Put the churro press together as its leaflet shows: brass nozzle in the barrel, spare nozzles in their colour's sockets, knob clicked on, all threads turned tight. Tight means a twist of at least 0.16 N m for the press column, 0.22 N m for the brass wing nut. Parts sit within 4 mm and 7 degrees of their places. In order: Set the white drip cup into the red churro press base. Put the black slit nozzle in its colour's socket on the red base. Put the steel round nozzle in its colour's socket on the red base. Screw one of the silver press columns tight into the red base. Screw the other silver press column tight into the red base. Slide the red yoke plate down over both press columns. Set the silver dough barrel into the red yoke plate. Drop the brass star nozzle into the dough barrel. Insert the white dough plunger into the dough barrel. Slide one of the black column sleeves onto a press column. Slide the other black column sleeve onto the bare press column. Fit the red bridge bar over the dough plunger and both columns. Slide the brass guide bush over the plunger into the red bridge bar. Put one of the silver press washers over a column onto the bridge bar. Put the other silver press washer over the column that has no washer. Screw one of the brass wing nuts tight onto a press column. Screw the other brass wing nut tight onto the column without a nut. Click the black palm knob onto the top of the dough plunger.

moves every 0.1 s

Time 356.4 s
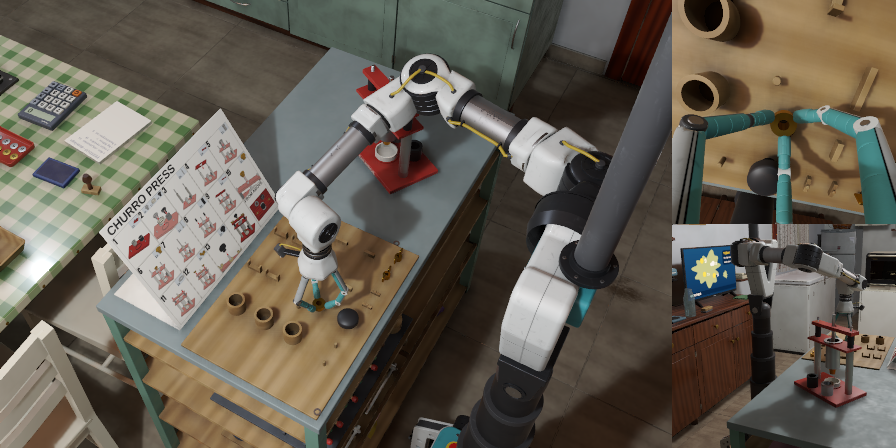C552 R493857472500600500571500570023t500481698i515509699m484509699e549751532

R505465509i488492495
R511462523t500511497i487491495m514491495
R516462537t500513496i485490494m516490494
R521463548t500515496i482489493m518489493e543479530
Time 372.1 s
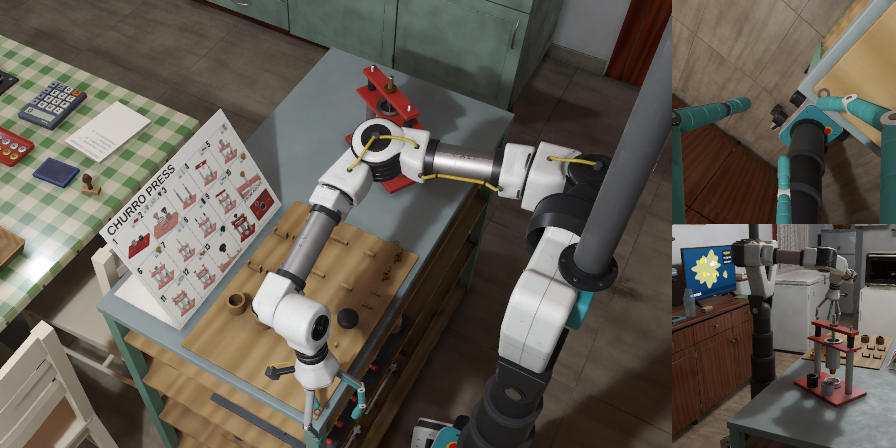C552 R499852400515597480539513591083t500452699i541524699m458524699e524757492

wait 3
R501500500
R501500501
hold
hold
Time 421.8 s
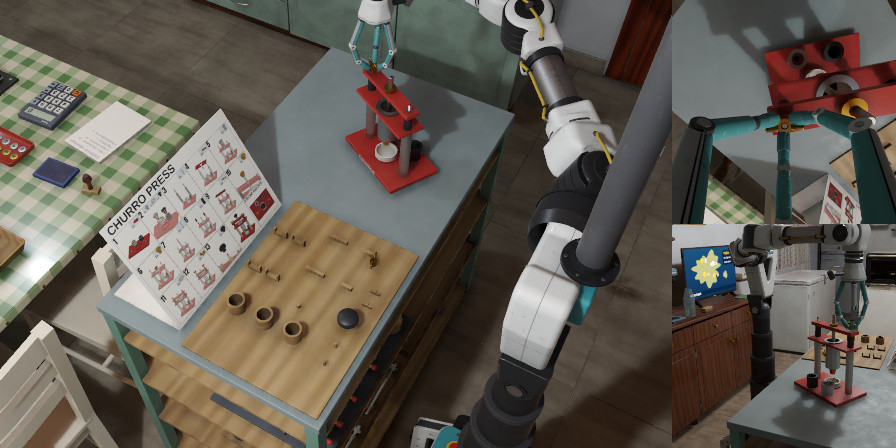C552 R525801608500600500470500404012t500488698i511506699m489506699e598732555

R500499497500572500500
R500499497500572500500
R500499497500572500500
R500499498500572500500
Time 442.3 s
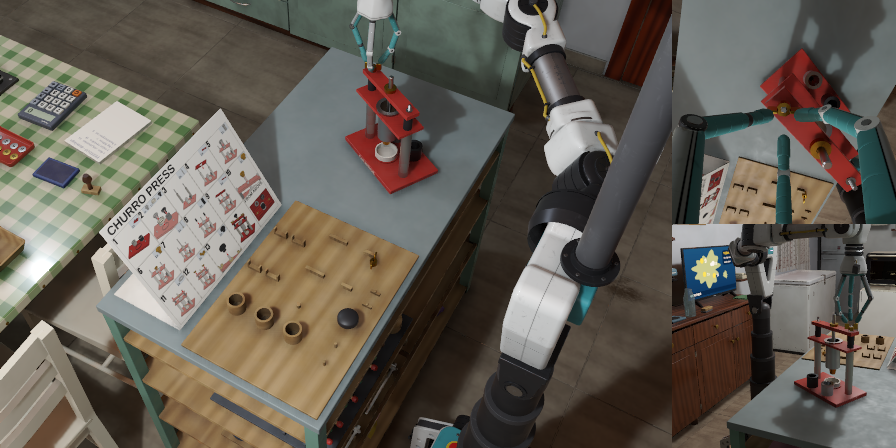C552 R525796606500600500582500443027t500480699i517510700m482510699e599730554

R506506499500441500500e503504501
R503512499500463500500
R501513498500493500500
R499509497500518500500
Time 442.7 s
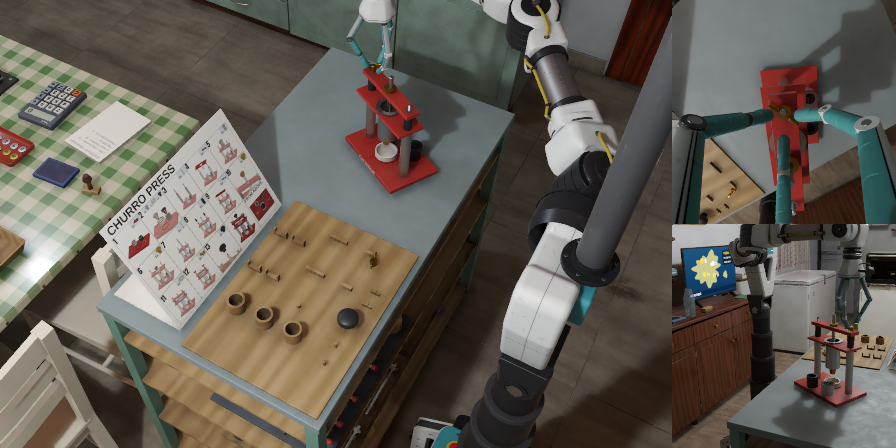C552 R526799606500600500600500490027t500480699i517510700m482510699e601731555

R497504497500542500500
R496501497500559500500
R494499498500569500500
R494499500500573500500
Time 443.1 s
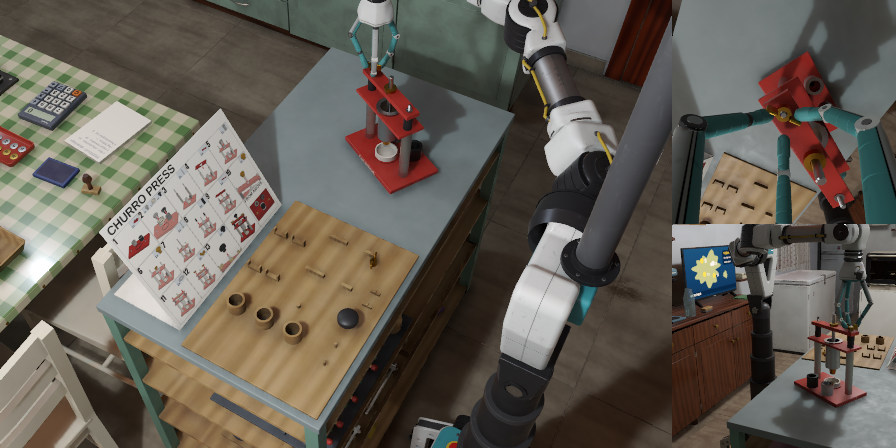C552 R525801605500600500580500439028t500480699i518510700m482510699e599732555

R495499501500575500500t500500501i499501500
R496499502501575500500e488499498
R497499503501575500500t500499501
R498499503500575500500t500499500
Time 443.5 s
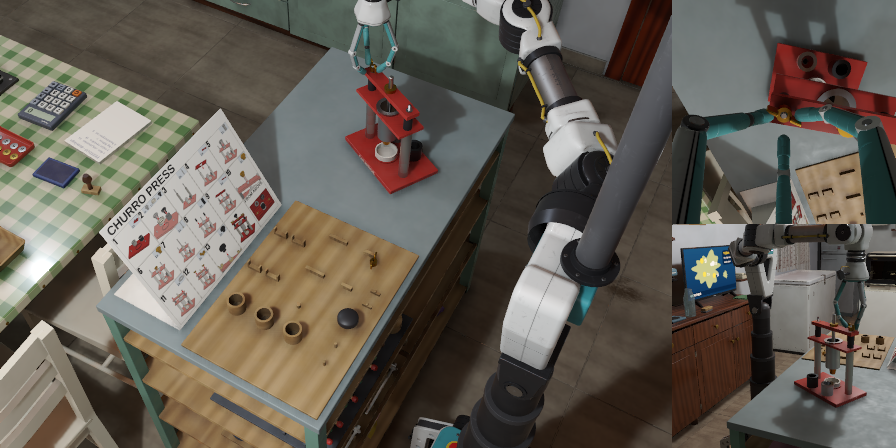C552 R523801607500600500509500400028t500480700i518510700m482510699e597731554

R500499504500575500500
R501499504500575500500
R502499504500575500500
R503498504500575500500
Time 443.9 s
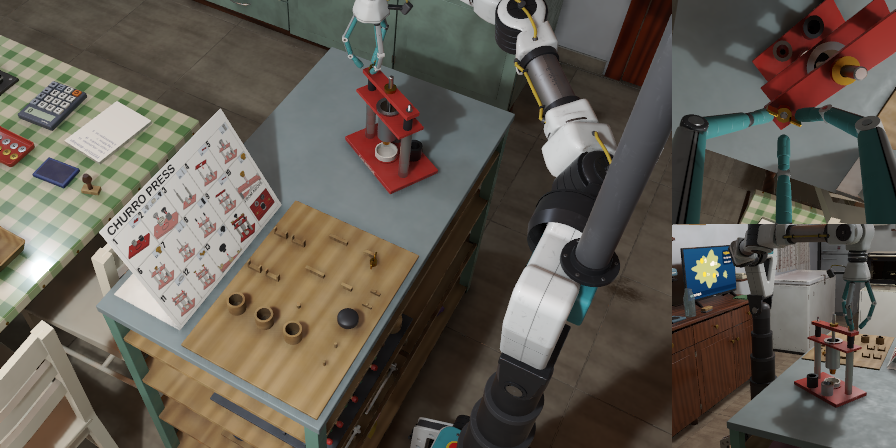C552 R523801609500600500432500427028t500480700i518511700m482510699e595731554

R505498503500575500500
R506498502500575500500
R506499501500575500500t500499500e499498499
R506498500500567500500i500499500e499498499
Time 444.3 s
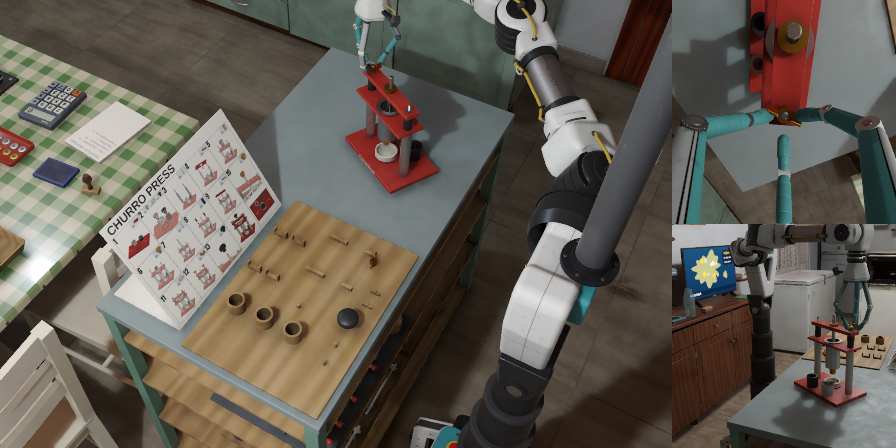C552 R524801610500600500400500502028t500480699i518511700m482510699e595731554

R503494498500528500500
R499490496500482500500
R496488495500445500500
R495487494501429500500
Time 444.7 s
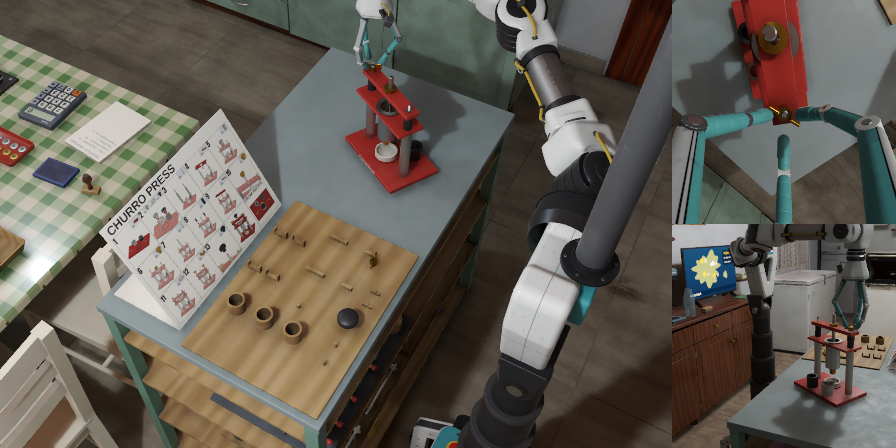C552 R524799610500600500400500507028t500479700i518510700m482510699e594730553

R496490493501424500500
R498492492500423500500
R499494491500422500500
R500497491500422500500
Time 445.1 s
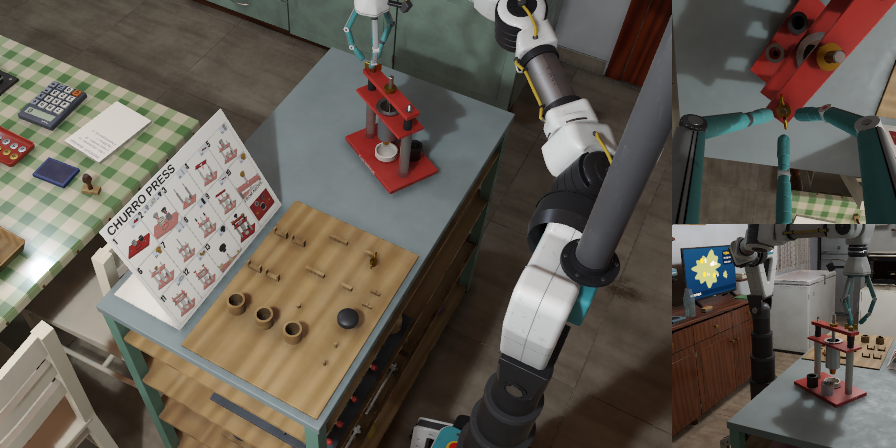C552 R523797609500600500430500429028t500479700i518510700m482510699e594729553

R501498491500422500500
R503498492500422500500
R504498492500422500500e505501501
R505498493500422500500e505501501
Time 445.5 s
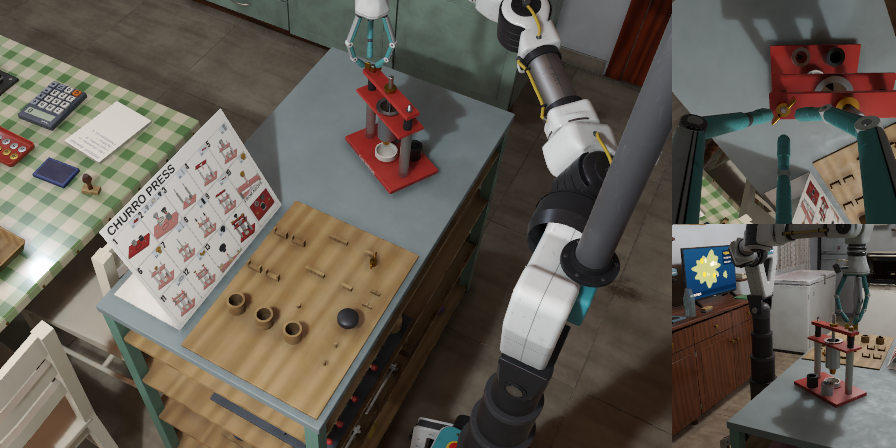C552 R523797607500600500509500400028t500479700i518510700m482510699e596730554

R506498494500422500500e506502501
R507498495500422500500e507503501
R507499497500422500500e506504501
R507499498500426500500e505504501
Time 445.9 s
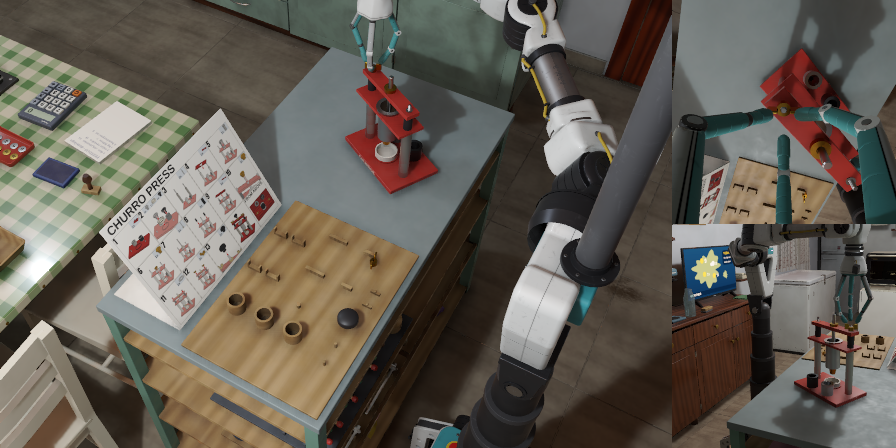C552 R525796606500600500582500443028t500479700i518510700m482510699e599729554

R505499498500446500500
R503498498500469500500
hold
hold
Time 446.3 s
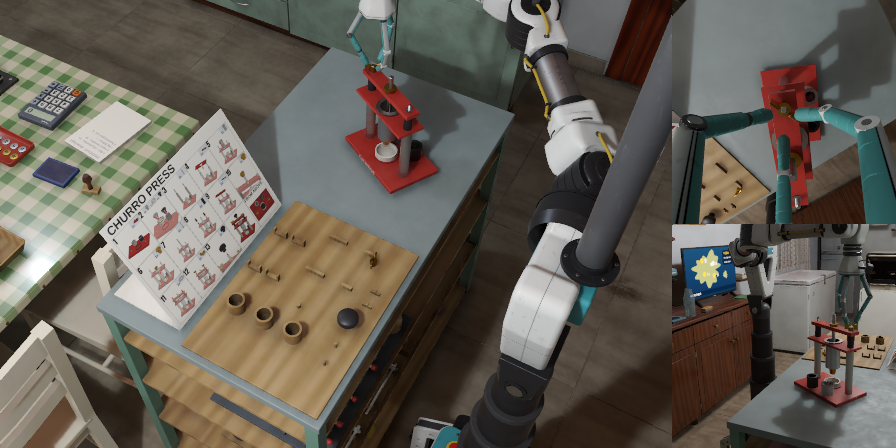C552 R526796606500600500599500487028t500479700i518510700m482510699e600730554

hold
hold
R502506498500490500500
R502512498500483500500
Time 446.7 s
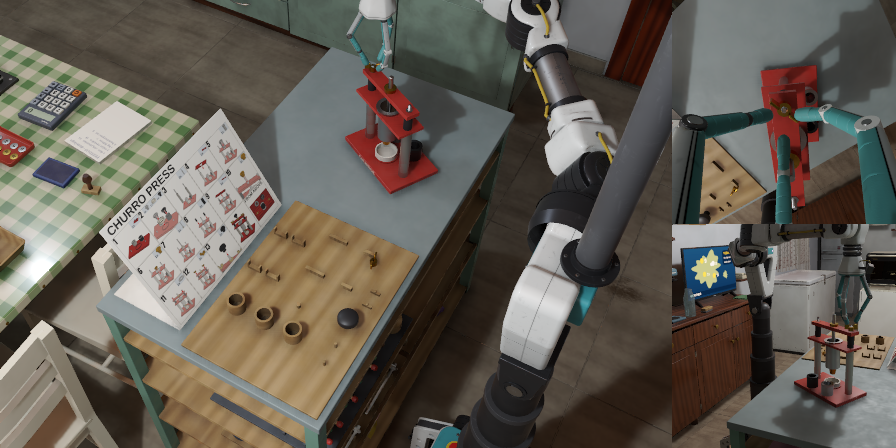C552 R526797606500600500600500492028t500479700i518510700m482510699e600730554

R502514498500493500500
R500509498500515500500
R497504497500541501500
R495501497500560500500
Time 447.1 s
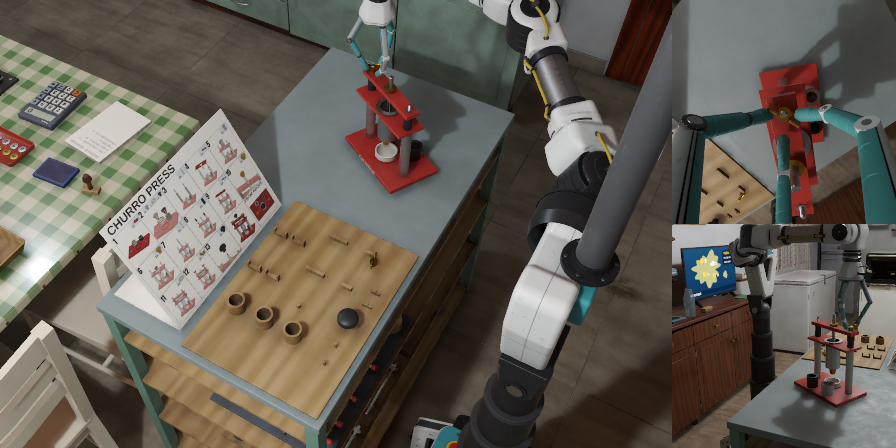C552 R526801606500600500597500474028t500479700i518510700m482510699e601732555

R494499498500571500500
R494499499500575500500
R495499500501577500500t500501500e490498498
R496499502501577500500i498501499
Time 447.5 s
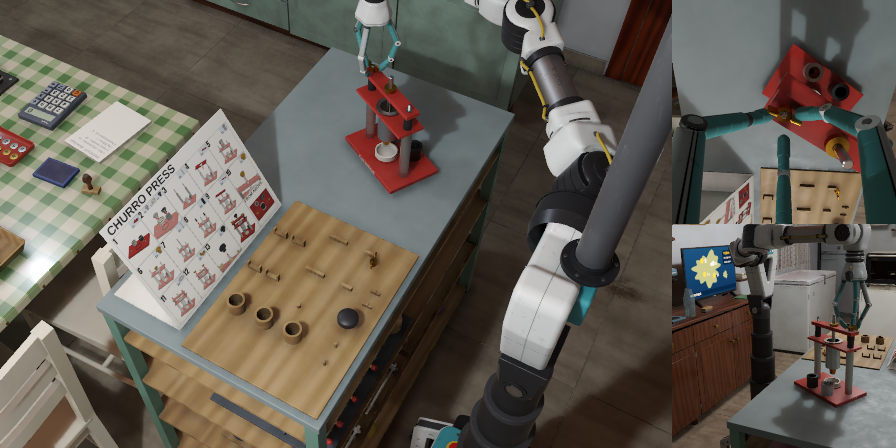C552 R524801606500600500546500411028t500480699i519510700m482510699e598732554

R497498503500577500500
R498499504500577500500
R499499504500577500500
R500499504500578500500
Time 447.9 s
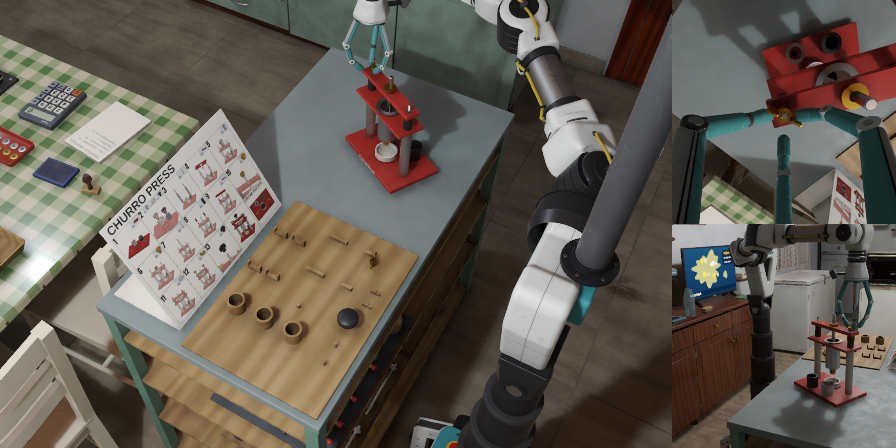C552 R523801608500600500463500407028t500480700i518511699m482510699e596731554

R502498504500578500500
R503498504500578500500
R504498503500577500500t500499500i499499500
R505499502500577500500e496499499
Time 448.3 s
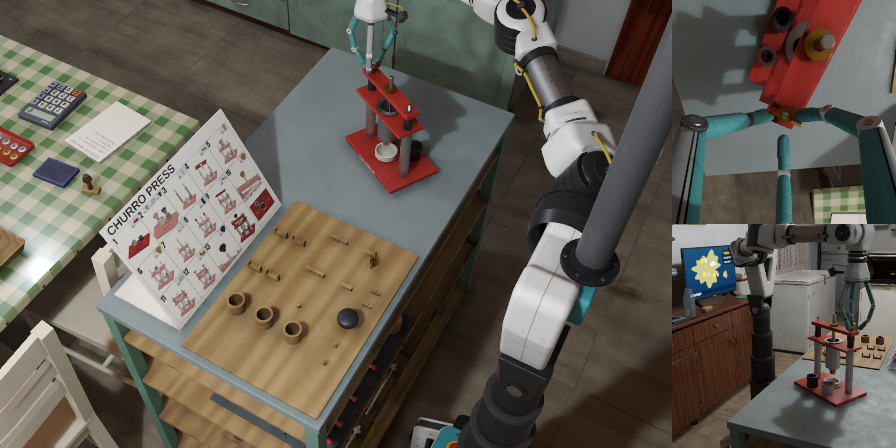C552 R524801610500600500405500468028t500480699i518510699m482510699e594731554

R506498501500577500500i498499500
R506497500500570500500
R503494498500529500500
R499491497500483500500
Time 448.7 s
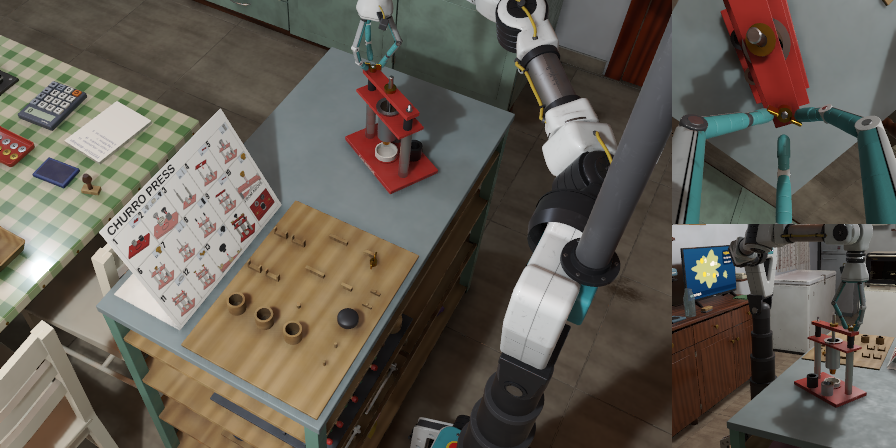C552 R525801611500600500404500529028t500479699i518510700m482510699e595730554

R496488495500446500500
R495487494501429500500i499500500
R496489493500424500500i501500500
R498492492500422500500
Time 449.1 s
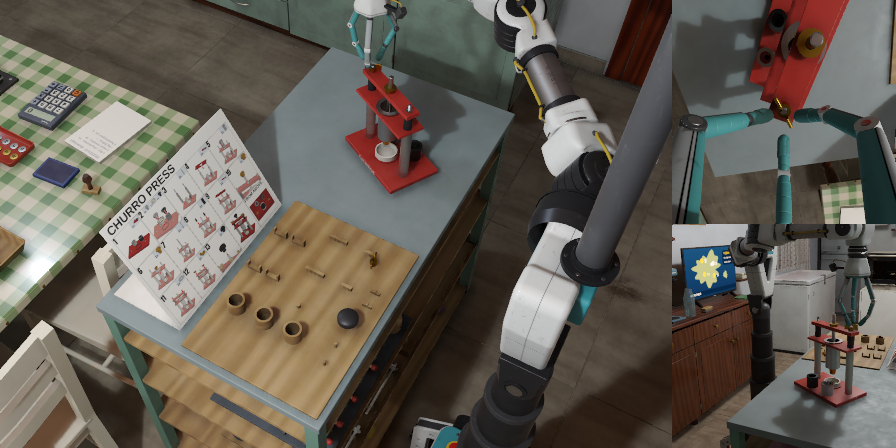C552 R523797610500600500411500455027t500479699i517510699m482510699e594729553

R499495491500422500500
R500497491500422500500
R502498491500422500500
R503498491500422500500e504501501
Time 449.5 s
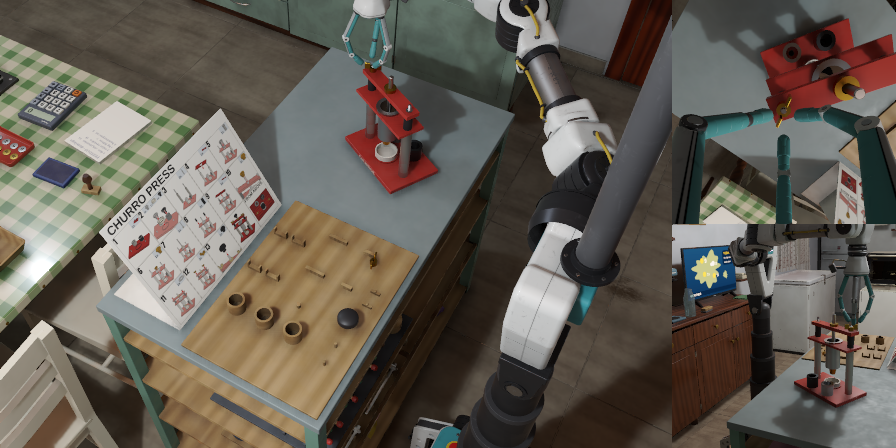C552 R523797607500600500477500403028t500479699i517510699m482510699e595730553

R504499492500422500500e504501501
R505498493500422500500e505501501
R506498494500422501500e506503502
R507498495500422501500e505503503
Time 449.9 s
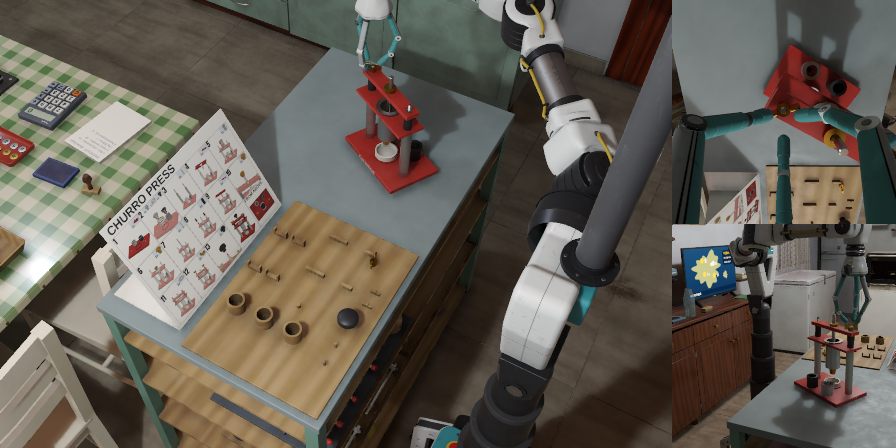C552 R524797606500600500560500420028t500479699i517510699m482510699e598729554

R507498497500422500500
R507500498500425500500
R506506498500441500500
R504513498500463500500
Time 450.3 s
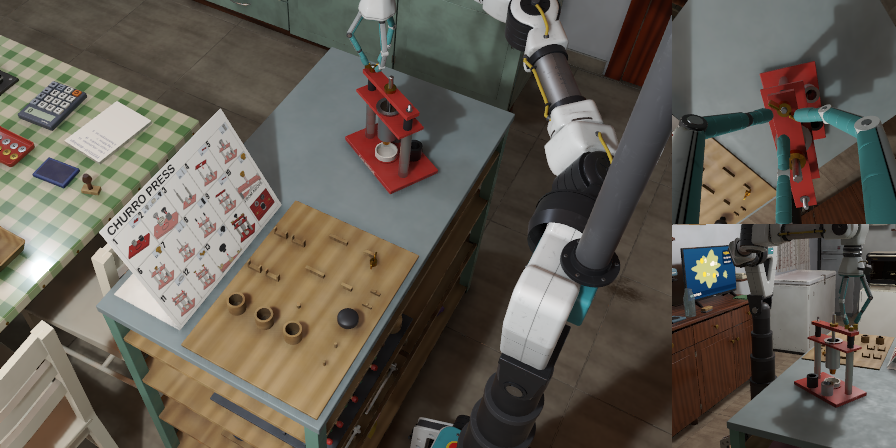C552 R526798606500600500599500484028t500479699i517510699m482510699e600730554

R501513498500492500500
R499509498500517500500
R497503497500537500500
R497500497500548500500
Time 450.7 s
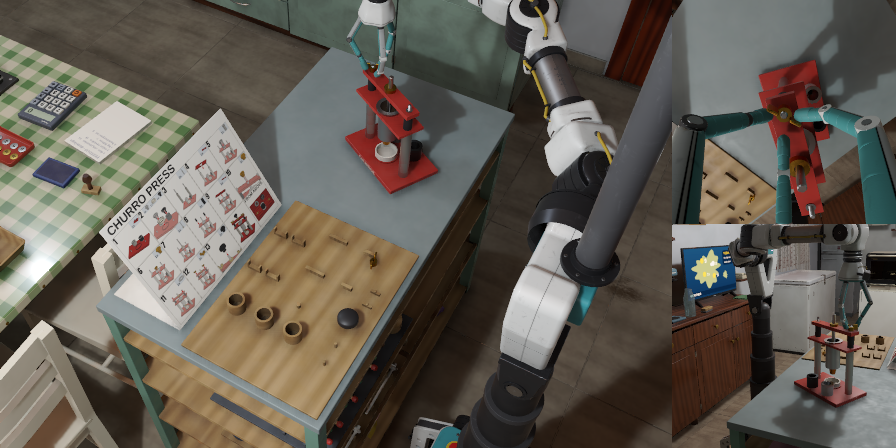C552 R526801606500600500595500467028t500479699i518510699m482510699e600732555

R496499498501553500500
R496499499501555500500
R496499499500556500500t500501500i499501500
R497499500500554500500e491500498
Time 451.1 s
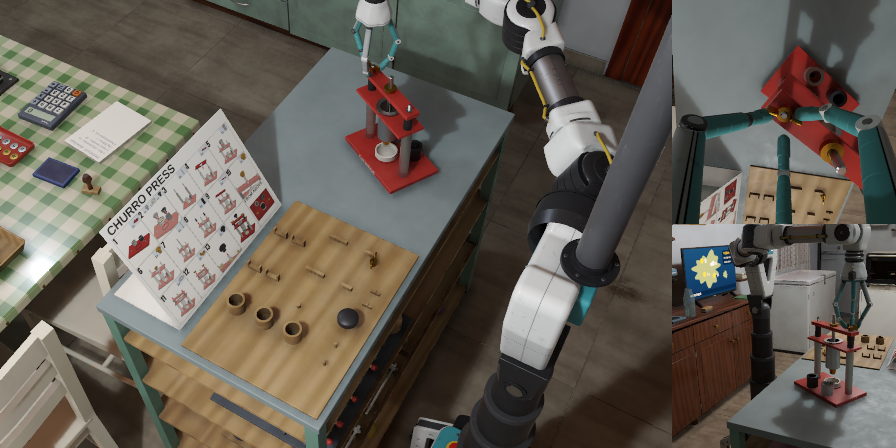C552 R524801606500600500559500419028t500480699i519510700m482510699e599732555

R498499500500539500500i498501500
R500498499500522500500
Ri497501500
hold
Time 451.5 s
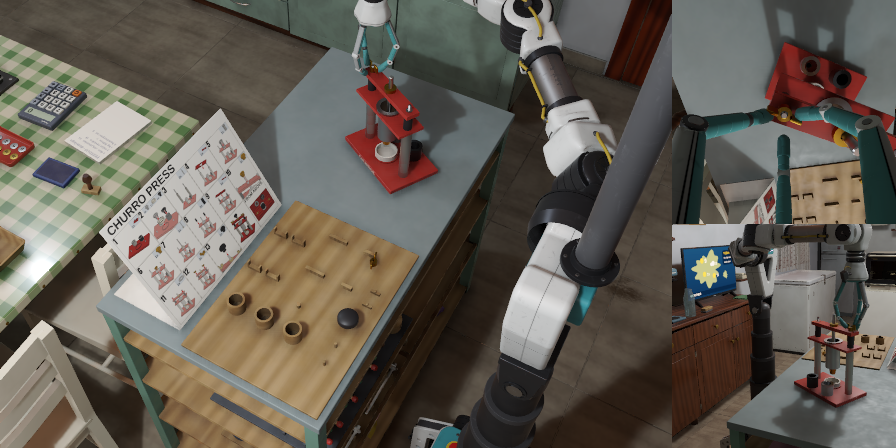C552 R524801606500600500535500407028t500480700i519510700m482510699e598731554

Ri497501499
Ri497501499
hold
Rt500499500
R501499498500507500500i497501500
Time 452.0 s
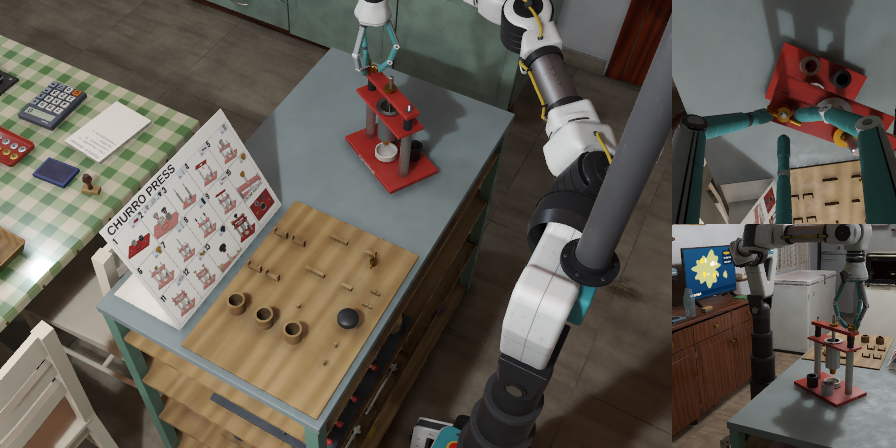C552 R524801606500600500535500406028t500479700i518510699m482510699e598731554

R500499499500518500500
R499499500500529500500
R499498500500536500500i497501499
R499498500500532500500
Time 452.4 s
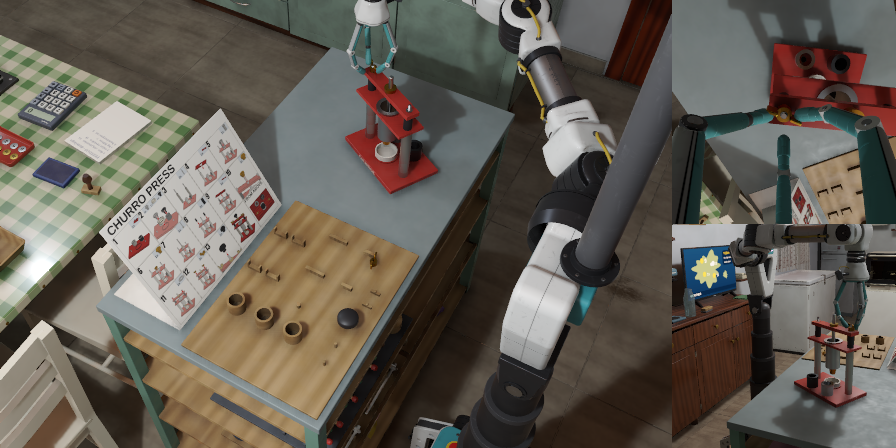C552 R523801607500600500506500400028t500479699i518510700m482510699e597731554

R500498499501521500500
Rt500501500i496501499
Rt500500501
R502498498500501500500
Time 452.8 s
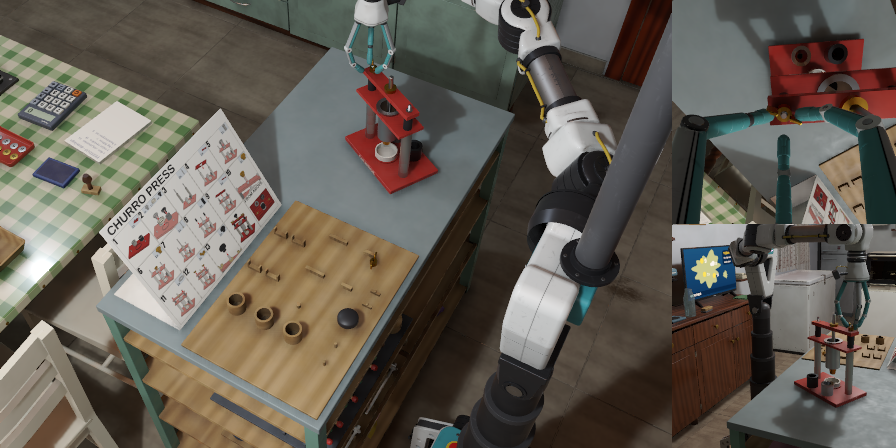C552 R523801607500600500493500400028t500480700i519510699m482510699e596731554

Rt500499500i495501499
hold
R501499498
R501499498500503500500
R501499499500513500500t500498500
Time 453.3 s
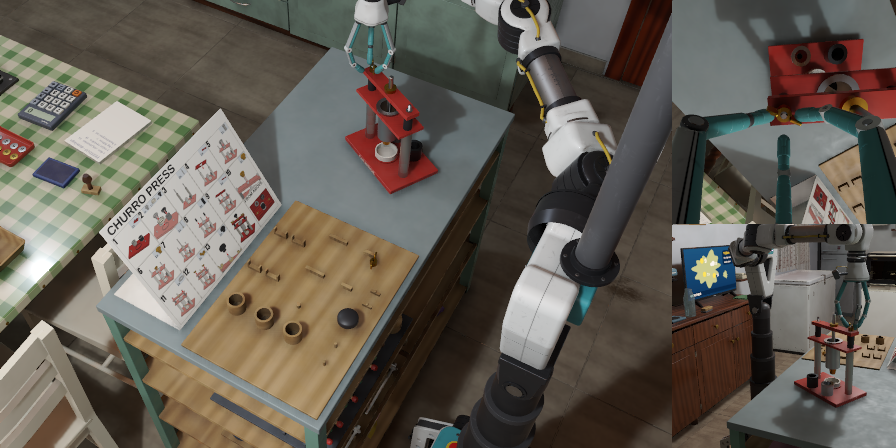C552 R523801607500600500492500400027t500480699i518510699m482510699e596731554

R500498500500524500500
R500498500500533500500
R501498500500535500500i495501499
R501498500500527500500
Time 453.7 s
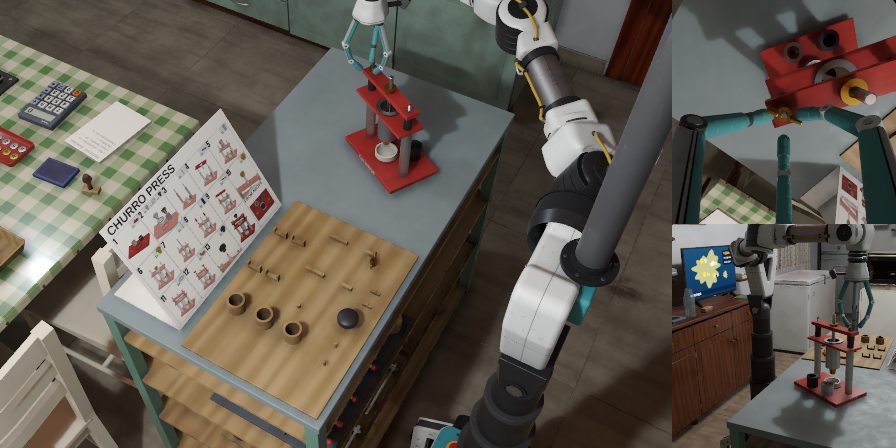C552 R523801608500600500463500407028t500480699i519510699m482510699e595731554

Ri494501499
Rt500498501
Ri493501499
hold
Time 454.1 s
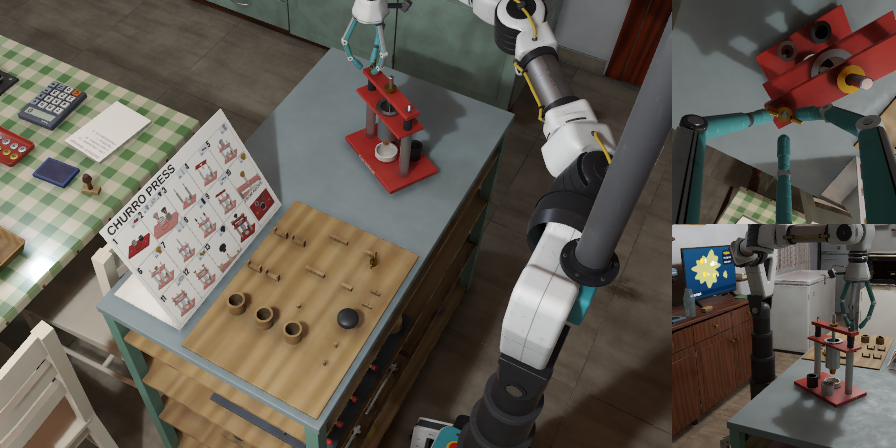C552 R523801608500600500451500413028t500480699i519510700m482510699e595731554

Ri492501499
R502499497500507500500
R502499498500519500500
R502499500500529500500i491501498
R502499500500536500500
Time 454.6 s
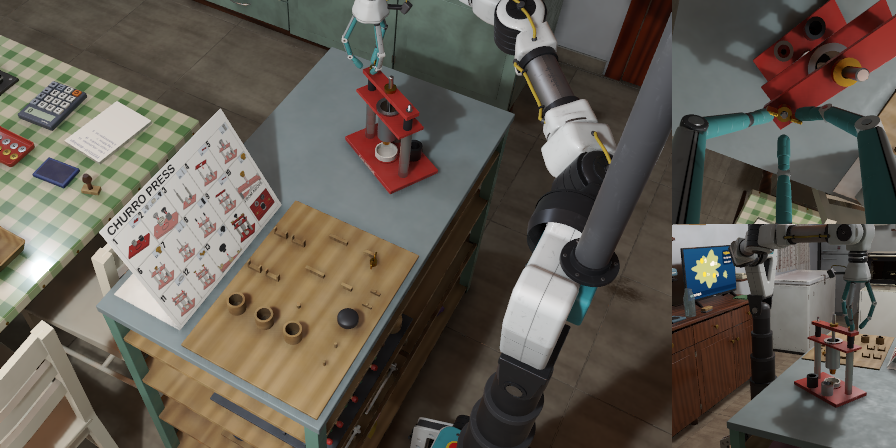C552 R523801609500600500439500421028t500480700i519510700m482510699e594731554

R502498500500532500500e495500498
Rt500497500
R502498497501511500500i490501498
Ri489501498
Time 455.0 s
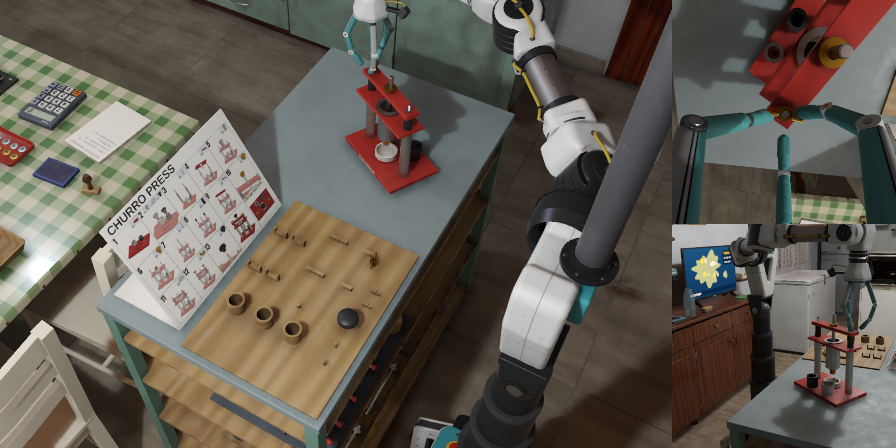C552 R523801610500600500420500440029t500480699i521510700m482510699e594731553

Rt500497501i487502498
Rt500497501i487502497
R502498496500502501500
R502499497500509501500i486502497
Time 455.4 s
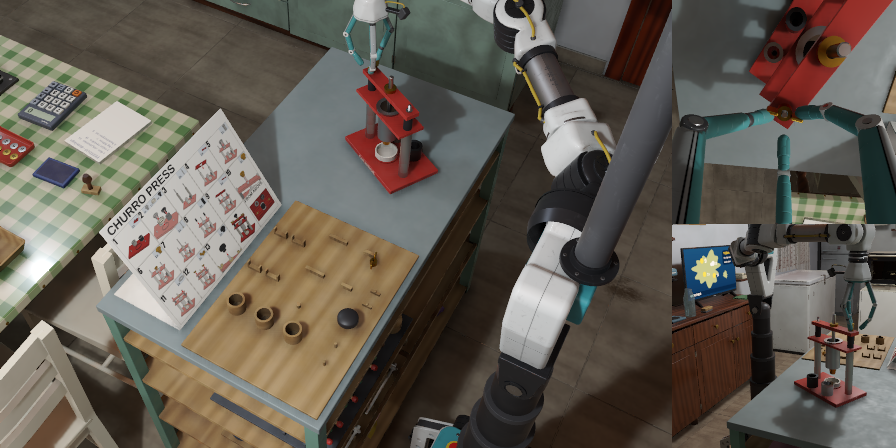C552 R523801610500600500419500442029t500480699i520510700m482510699e594730553

R502499498500517500500t500496501
R503499499500523500500i485502497
R502499499500524500500
R502498498500519500500i484502496
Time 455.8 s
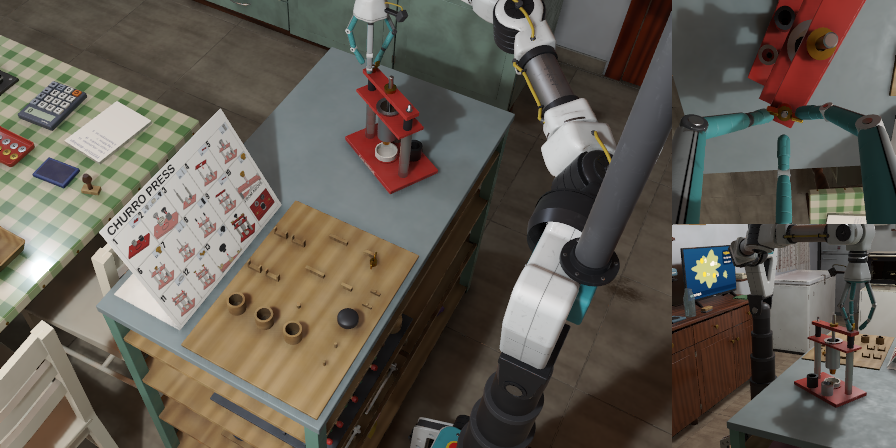C552 R523801610500600500409500459029t500480699i521510700m482510699e594731553

hold
Ri482503496
Ri481503496
Rt500495501i480503495
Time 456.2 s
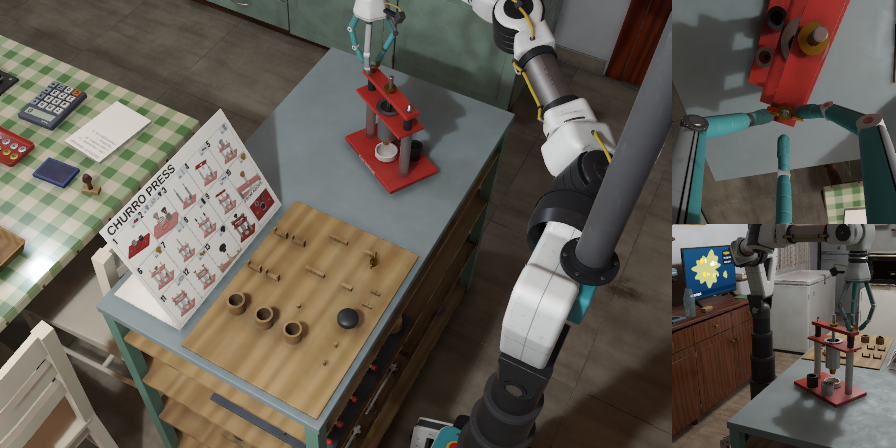C552 R523801610500600500406500467029t500480699i522510700m482510699e594731553

Ri479503495
R502499496500504500500
R502499497500510500500i478503495
R502499498501515500500i477503494
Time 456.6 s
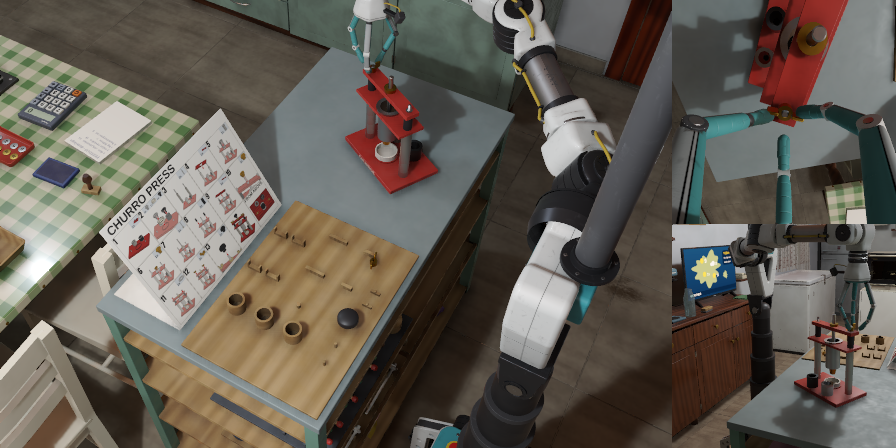C552 R523801610500600499405500470029t500480699i521510700m482510699e594731553

R502498498501518500500t500494501
R502498498501516500500i477503494
Ri476503494
hold
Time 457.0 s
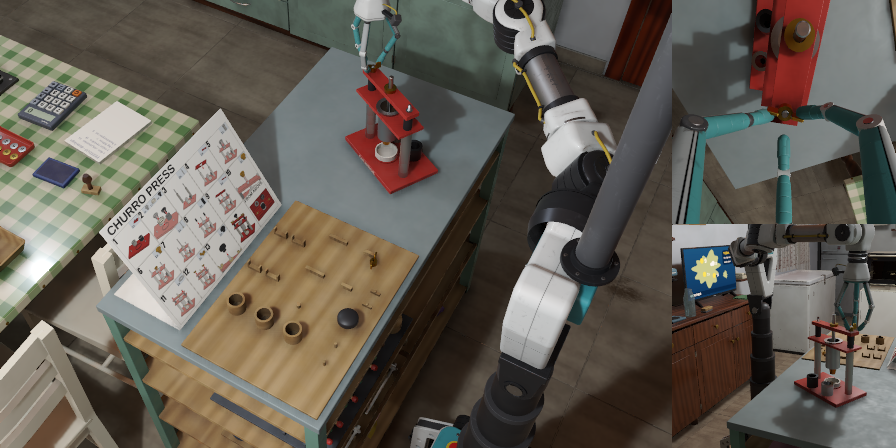C552 R524801611500600500401500485029t500480699i521510700m482510699e594731553

Ri475503494
Ri474503493
hold
R501498497500503500500t500494502i473503493
R502498497500510500500
R502498498500518500500i472503493
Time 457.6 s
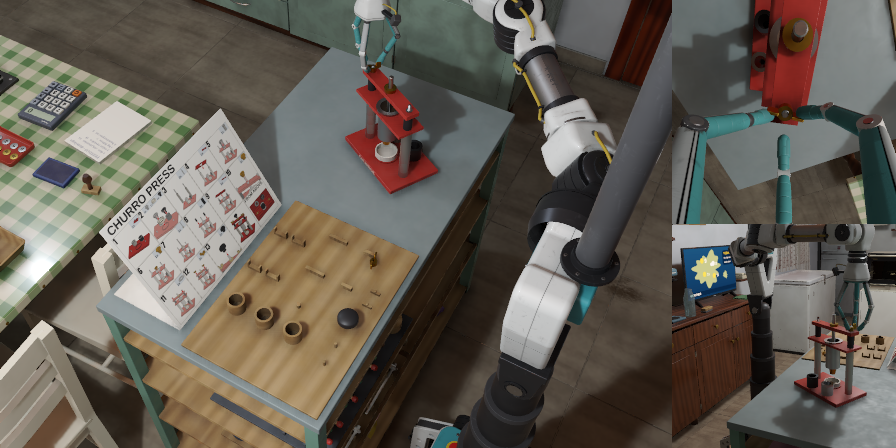C552 R524801611500600500401500488029t500480700i521510700m482510699e594731553

R503499498500525500500t500493501
R503499498500526501500i471503492
R503499498501520501500
Ri471502491
